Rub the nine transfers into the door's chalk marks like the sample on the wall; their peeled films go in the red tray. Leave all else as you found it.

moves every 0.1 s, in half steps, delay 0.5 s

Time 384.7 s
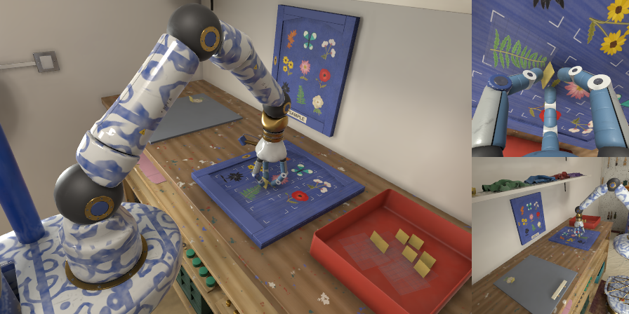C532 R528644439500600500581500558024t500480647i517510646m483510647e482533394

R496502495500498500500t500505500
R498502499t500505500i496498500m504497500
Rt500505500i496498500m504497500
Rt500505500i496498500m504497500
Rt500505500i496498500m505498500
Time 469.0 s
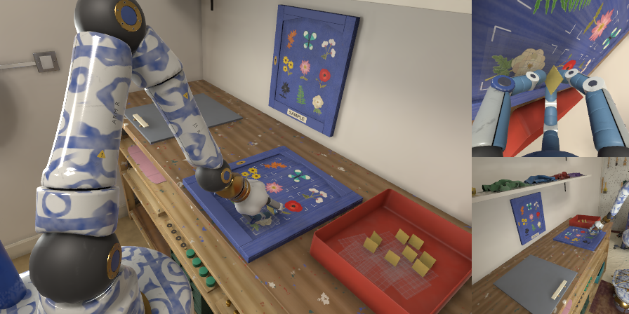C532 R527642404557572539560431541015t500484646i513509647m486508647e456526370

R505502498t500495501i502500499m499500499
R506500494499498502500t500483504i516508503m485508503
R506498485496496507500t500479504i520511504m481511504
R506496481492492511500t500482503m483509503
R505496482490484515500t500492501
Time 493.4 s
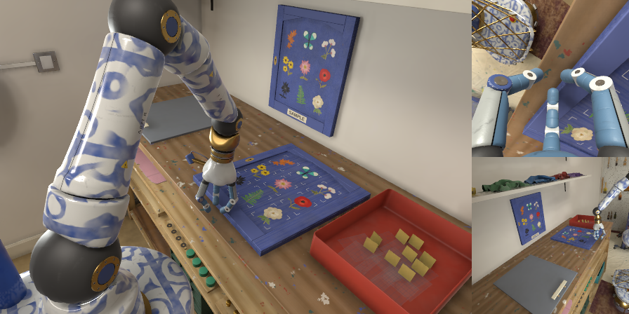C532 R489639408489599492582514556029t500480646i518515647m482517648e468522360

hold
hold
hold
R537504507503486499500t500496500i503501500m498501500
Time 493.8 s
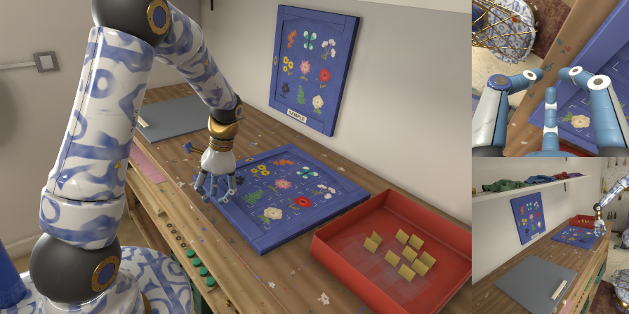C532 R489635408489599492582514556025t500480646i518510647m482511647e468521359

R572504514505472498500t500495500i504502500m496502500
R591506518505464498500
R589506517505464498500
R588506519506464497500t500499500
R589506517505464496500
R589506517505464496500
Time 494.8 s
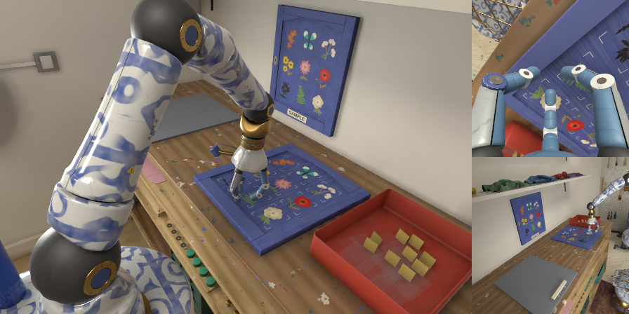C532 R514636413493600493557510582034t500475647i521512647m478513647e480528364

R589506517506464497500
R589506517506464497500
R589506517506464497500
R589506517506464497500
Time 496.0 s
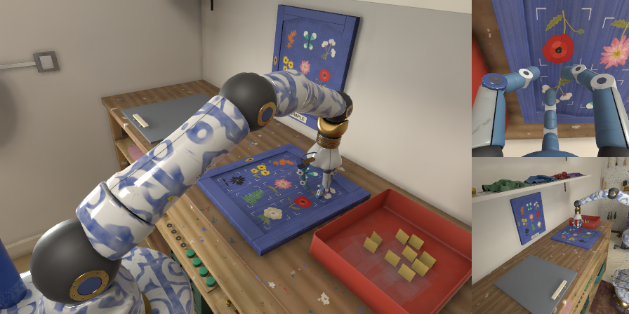C532 R561638423500600500493500600034t500475647i521512647m478513647e507555368

B523531500
B531540500
B533546501
B533545501
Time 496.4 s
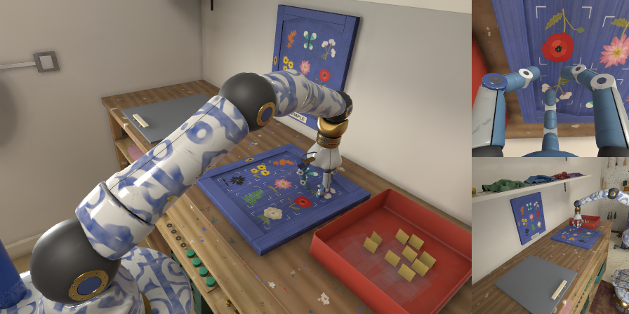C532 R561637424500600500493500600034t500475647i521512647m478513647e507554369

B529540500
B522530500
B513518500
hold
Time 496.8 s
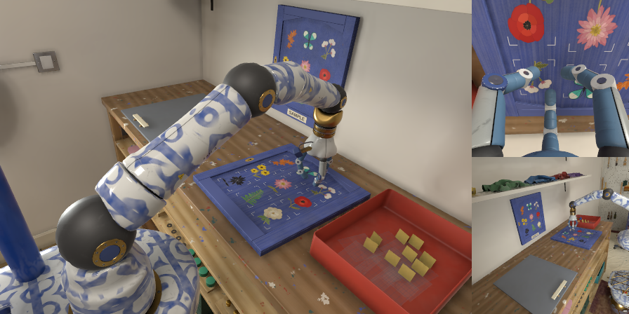C532 R562638443500600500493500600034t500475647i521512647m478513647e506554388

hold
hold
hold
hold
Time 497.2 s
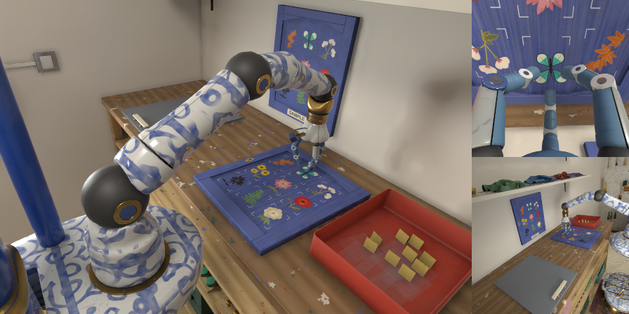C532 R562638460500600500493500600034t500475647i521512647m478513647e506554405

hold
R499518497500498500500
R500534496500494500500
R500538496500494500500
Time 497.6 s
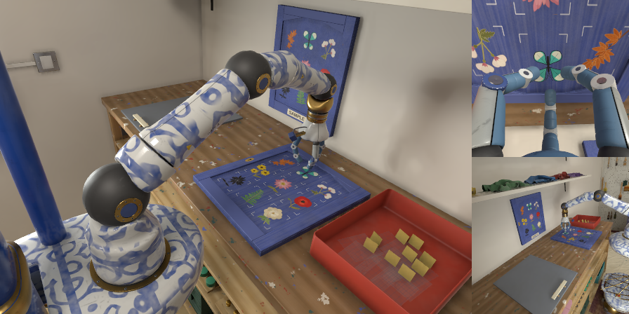C532 R562638460500600500493500600034t500475647i521512647m478513647e506554405

R502532496500496500500
R499526497
R499520497
R497510496
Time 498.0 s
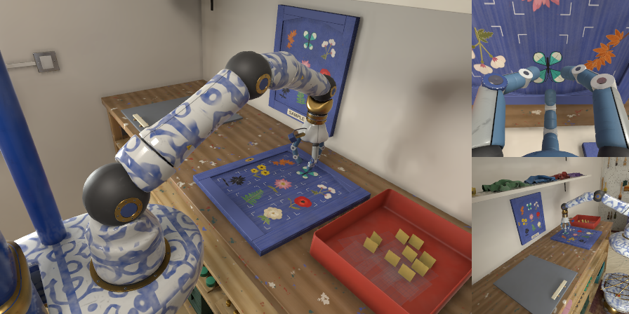C532 R562641459500600500491500600034t500475647i521512647m478513647e507555405

R495508493500502500500
R494508490
R493508487500502500500
R493508487499504502500i501500500
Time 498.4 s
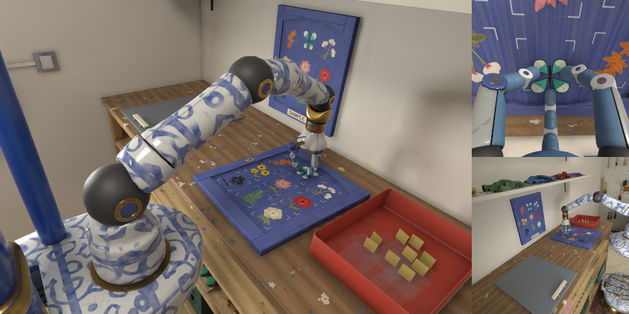C532 R562646459500600500490500599034t500475646i521512647m478513647e508556405

R493508487499504502500t500498501
Rm500499500
Rt500497501i501500500m500498500
hold
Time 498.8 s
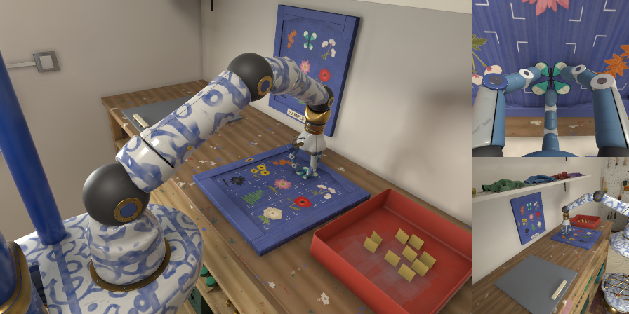C532 R561646457501600501491499600033t500476646i521513647m478513647e507554404

hold
hold
R501508498500494500500t500497502
R501508498500488500500t500496502
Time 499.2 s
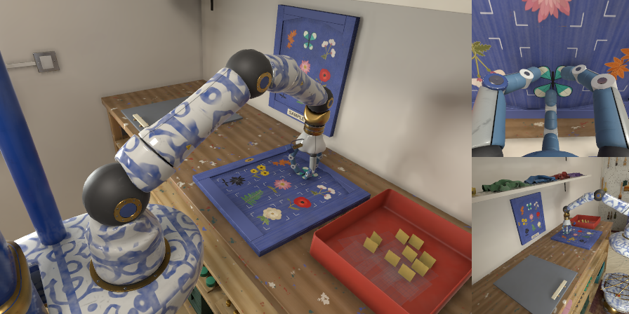C532 R561646456500600500492500600033t500476646i522512646m478513646e507553403

R501510498500484500500
R503510499500484500500
R503510499500484500500
R504510500502484501500m501501500
Rt500495502
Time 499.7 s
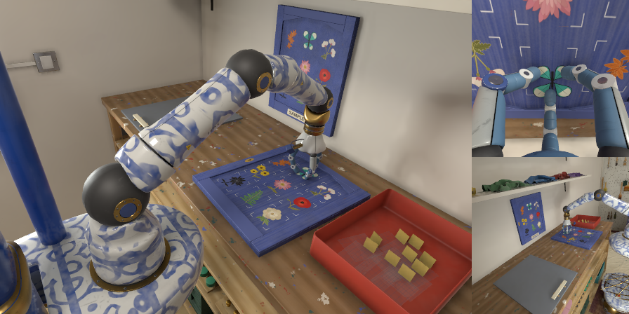C532 R560646455500600500488500599033t500476646i522512646m478512647e507553403

R504510497500496500500
R501510498500498500500
hold
Rt500494502
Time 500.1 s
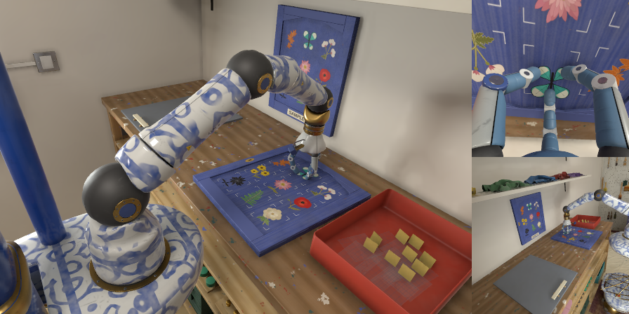C532 R561646455500600500477500597033t500476646i522512646m478511646e508553403

hold
R501502498
R501494498
R501488498
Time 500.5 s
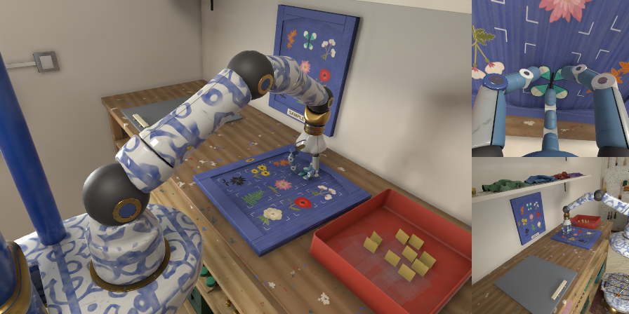C532 R561646455500600500475500597033t500476646i522512646m479512646e508553403

R500484500t500501499
Rt500504498
hold
R500502500
Rt500501500
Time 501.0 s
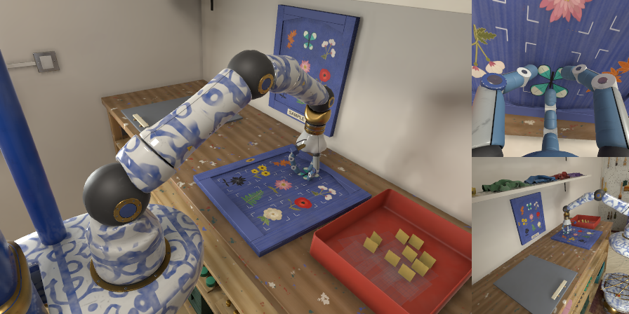C532 R561644455500600500475500597037t500471648i522512646m479512646e508552402

hold
hold
R497502501
hold
hold
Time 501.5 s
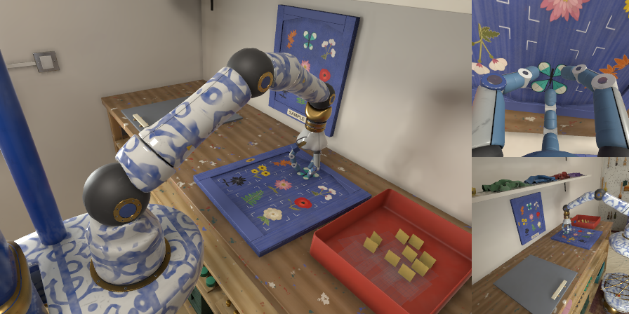C532 R561643455500600500475500597034t500475647i522512646m479512646e507552402

hold
R503502511504486497500t500503500i497499500m503498500
R505502523506472497500t500509500i493496500m507496500
R509504530509468496500t500512500i490494500m510494500
R509504530509468496500t500509500m507496500
R509504530509466496500t500509496i488493494m512493494
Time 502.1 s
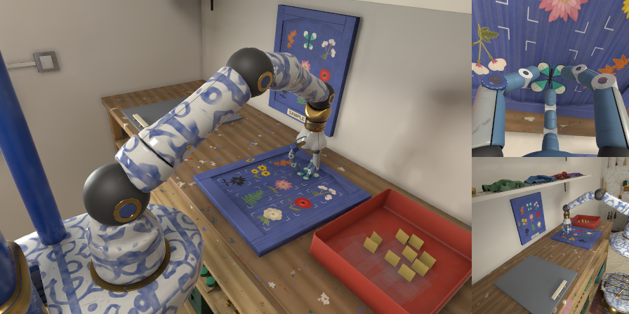C532 R561643455500600500475500597034t500475647i522512646m479512646e507552402

R509504530510466494500t500502500i498499500m502499500
R509504530510466494500t500504499i495498498m505497498
R509504530508468493500t500513493i485491490m515491490
R509504530507468495500t500499501i501501501m499501501
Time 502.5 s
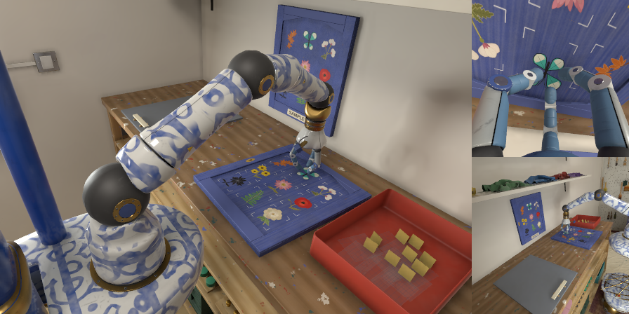C532 R562643461502600506455496589014t500486647i514508647m487508647e509554402

R509504530509468496500t500507497i491495495m509495495
R506508519506476497500t500496502i504502503m496503503
R503512511504488497500t500501500i498499500m502499500
R500514504503496499500t500497502i503502503m497502503
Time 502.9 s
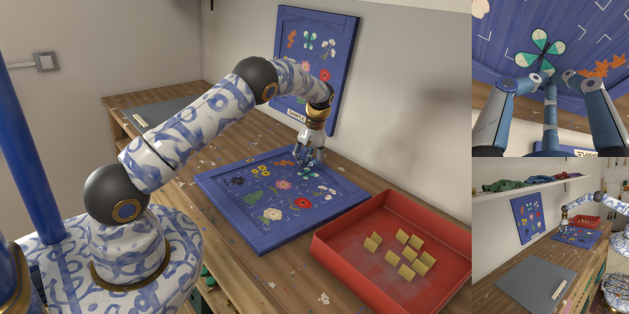C532 R564644467503599512435493575000t500492644i507504643m494503644e511557402

R500514500m498502501
R500508496
R498506495t500498501
R498506492500502500500t500497501
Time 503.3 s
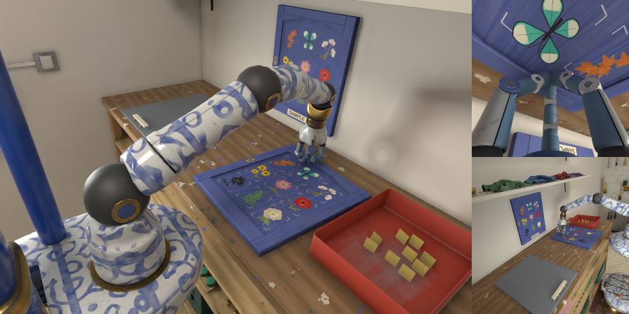C532 R565644472503599516423492563001t500491645i507504645m493504645e512561403

R497506489i503501500
R497506489t500496501
R496506491499502502500i503501501
R496506491t500496502
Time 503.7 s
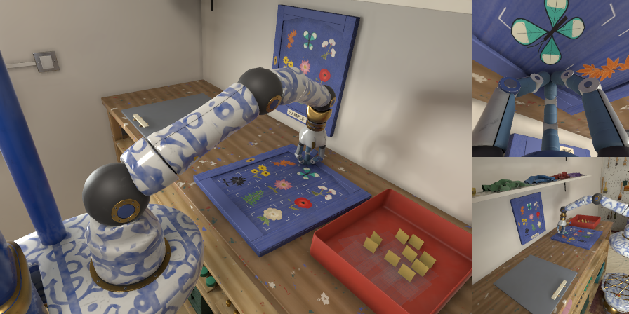C532 R565646472503598518422491562004t500491646i508505646m491506646e513561402

R497506489i502500501
R497506489498502499500t500500501i499498499m503498498
R497506489t500504498i494495496m507495496
R498506492500502500500t500506497i491494495m509494495
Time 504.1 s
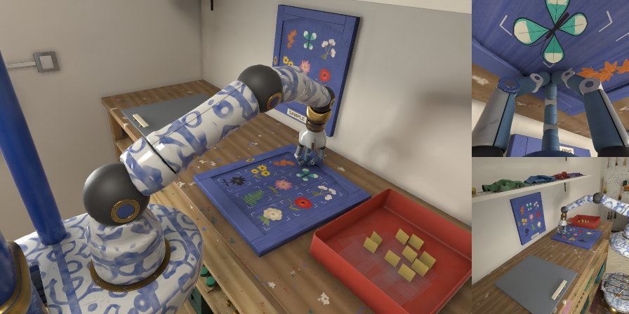C532 R565646470503598518423491563005t500490645i509506646m491506646e513559401

R498504492t500497502i502501502m497501502
R496504491499502502500
R498502492t500495503i503502502
R500496496500502500500t500495502
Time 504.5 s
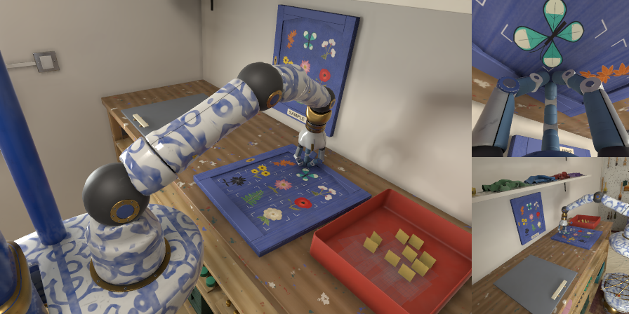C532 R564646469503598517423491564004t500490646i509505646m492505645e512557400

R499490497500504500500i503502501
R498488495496514503500i501501500
R499490490494526503500t500501499
R500494484493534505500t500502499
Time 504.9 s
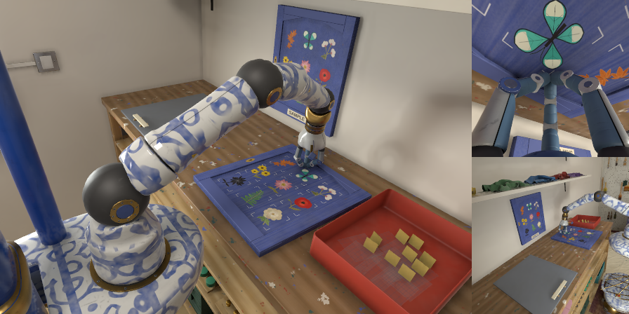C532 R564646467503598517424491565003t500491646i508504646m491505646e512556399

R498498483493536505500
R498500483493536505500
R498500483493536505500
R498500483493536505500
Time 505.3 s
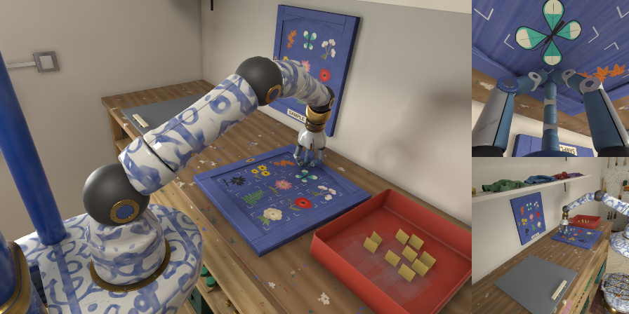C532 R564644466503599516429491570009t500486648i510506647m490505646e511554399

R498500483493536505500
R500500484493536505500
R498500483493536505500
R498500483493536505500
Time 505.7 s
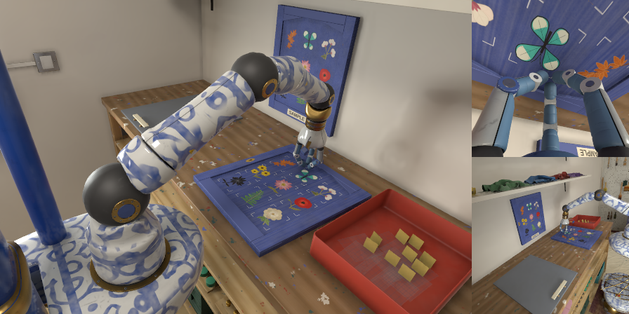C532 R563643463504599510450493586007t500488647i510506646m490505646e509553401

R498500483493534505500
R501500489495522504500
R500502496
hold
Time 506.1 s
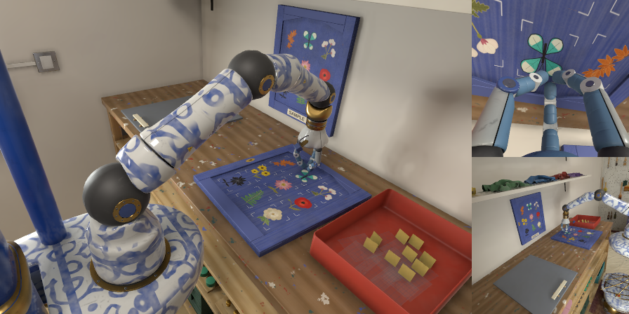C532 R563642459502600504474497597007t500488647i510506646m490505647e508553402

hold
R489512492
R480522482
R484522484
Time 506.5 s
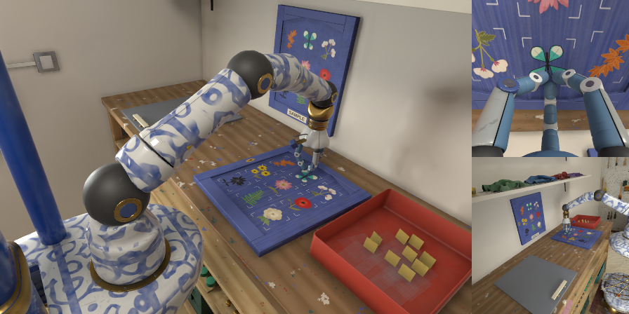C532 R563642456500600500494500600007t500488647i510506646m490505647e508554403

R494520494
R500518500
R500514500
R501514498
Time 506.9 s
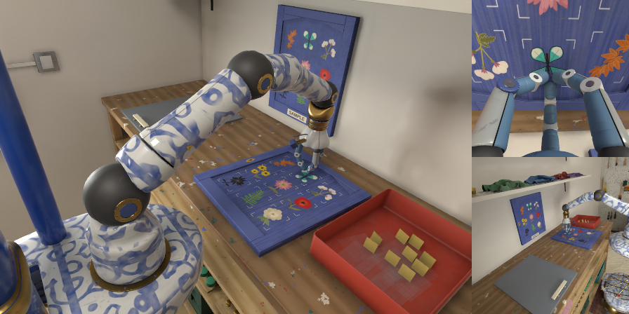C532 R561643455500600500493500600007t500488647i510506646m490505647e507552402

R502514496
R505514496
R507514495m499500501
R507514499i500499501
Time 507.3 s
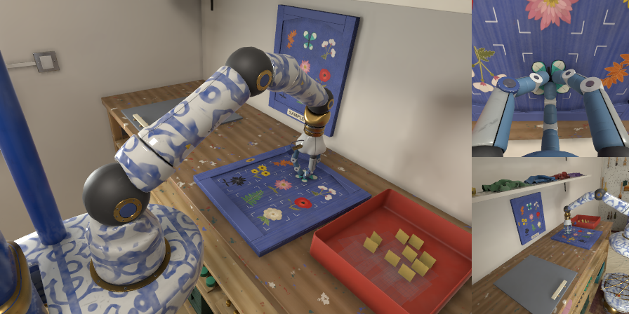C532 R560646454500600500493500600006t500489646i510506646m490505646e507551402

R505514503t500497502
R501512507
R496512507t500497502m497501501
R493512505i499501501
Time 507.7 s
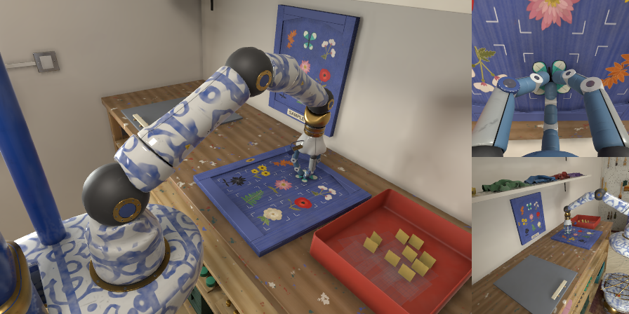C532 R561646453500600500493500600005t500490646i510506646m492506646e507552402

R488512500i500502501
R489512494m498501501
R496512491i501502501m499501501
R503510495t500497502i502502501
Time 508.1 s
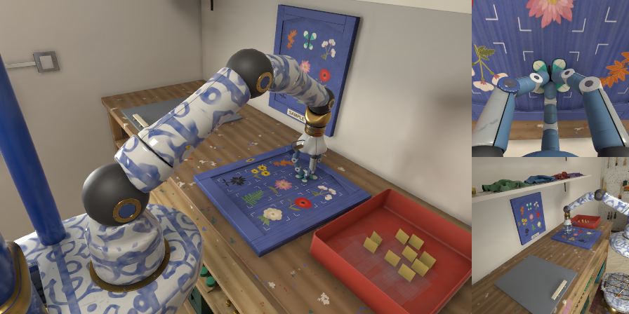C532 R561646454500600500494500600006t500489646i510504647m491505646e507552402

R506510501t500496502m500500501
R507510515i503501500
R507510529
R502510530i501500500m500501500
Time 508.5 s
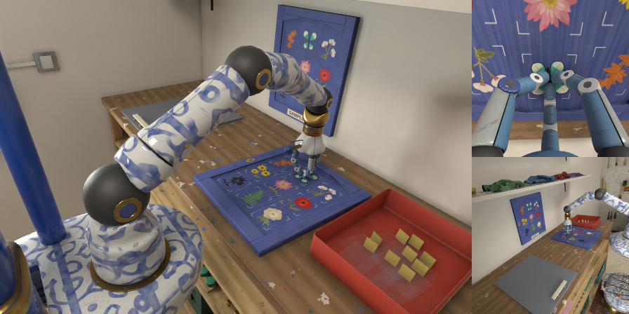C532 R560646453500600500493500600006t500490646i508506647m489506647e506551402

R490510522t500499500i500499500m501500499
R473512499i499499500
R461510479t500501500
R467508464t500499501
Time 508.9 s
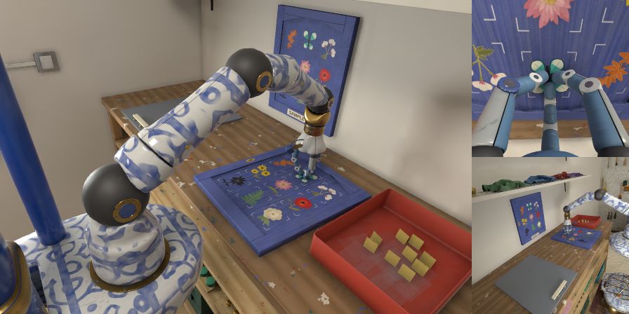C532 R561645456500600500494500600010t500487648i510507647m489506647e507553404

R487508465t500498501
R515508490
R535508515i501500500
R547508526t500497501i501500500
